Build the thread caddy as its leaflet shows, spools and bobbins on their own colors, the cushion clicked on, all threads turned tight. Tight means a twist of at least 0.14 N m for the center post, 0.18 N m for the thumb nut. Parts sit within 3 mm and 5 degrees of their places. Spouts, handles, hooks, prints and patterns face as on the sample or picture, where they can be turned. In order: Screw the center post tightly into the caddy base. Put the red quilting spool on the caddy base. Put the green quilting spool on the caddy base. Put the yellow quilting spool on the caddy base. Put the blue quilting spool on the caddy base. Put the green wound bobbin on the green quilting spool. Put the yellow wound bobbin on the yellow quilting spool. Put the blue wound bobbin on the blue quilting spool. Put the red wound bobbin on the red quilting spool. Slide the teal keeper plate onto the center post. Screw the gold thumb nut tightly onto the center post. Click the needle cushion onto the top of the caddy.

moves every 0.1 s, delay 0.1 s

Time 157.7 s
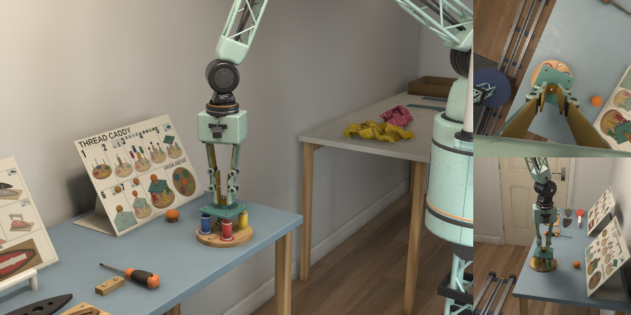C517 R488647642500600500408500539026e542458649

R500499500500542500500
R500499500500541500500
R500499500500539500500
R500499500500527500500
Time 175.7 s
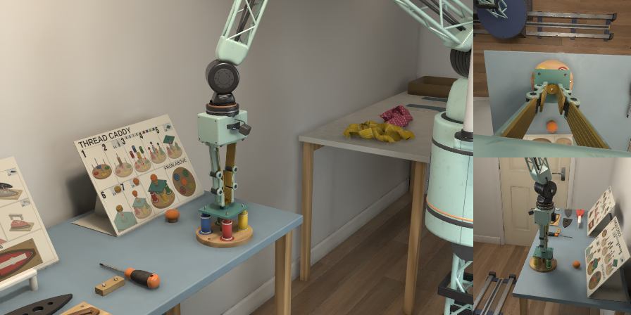C517 R488647642500600500427500431026e542458650

R500500500500537500500
R500500500500530500500
R500500500500524500500
R500500500500522500500
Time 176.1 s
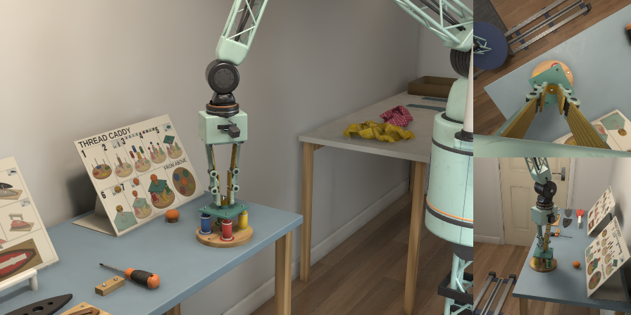C517 R488647642500600500403500475026e542458650

R500500500500521500500
R500500500500520500500
R500500501500522500500
R500500501500522500500
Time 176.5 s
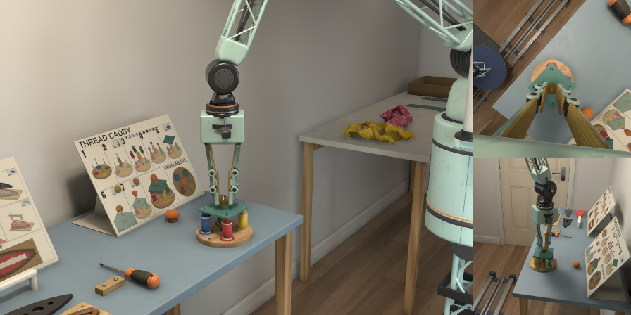C517 R488647642500600500400500505024e542458649

R500500500500519500500
R500500500500511500500
hold
R500500500
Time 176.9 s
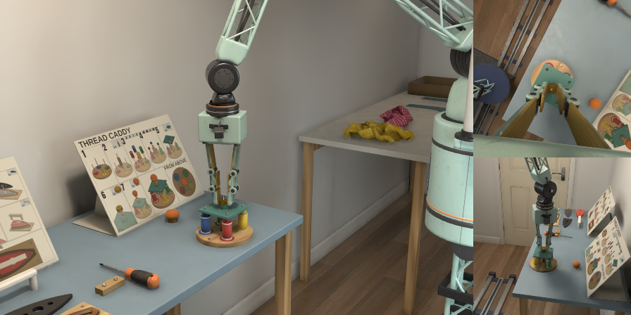C517 R488647642500600500403500526025e542458650

hold
R500500500500504500500
R500500500500512500500
R500500500500519500500
R500500500500522500500
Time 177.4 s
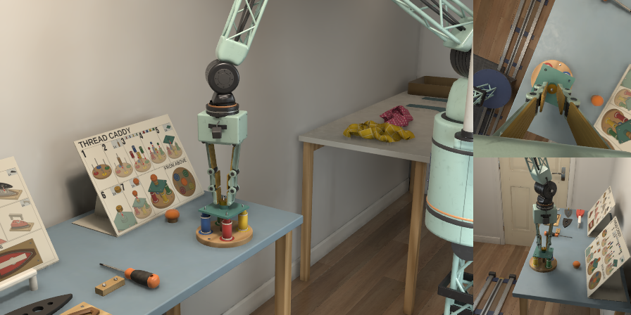C517 R488647642500600500407500536026e542458650

R500500500500519500500
R500500500500510500500
hold
hold
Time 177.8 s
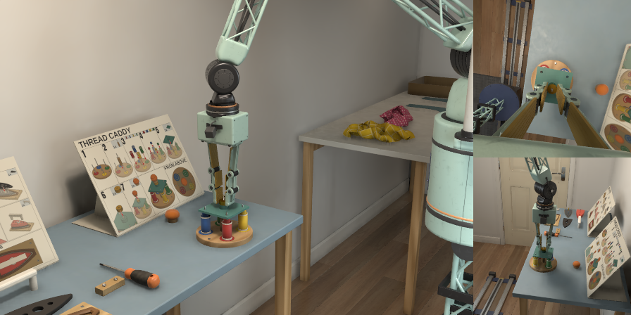C517 R488647642500600500417500555026e542458650

R500500500500508500500
R500500500500516500500
R500500500500520500500
R500500500500518500500
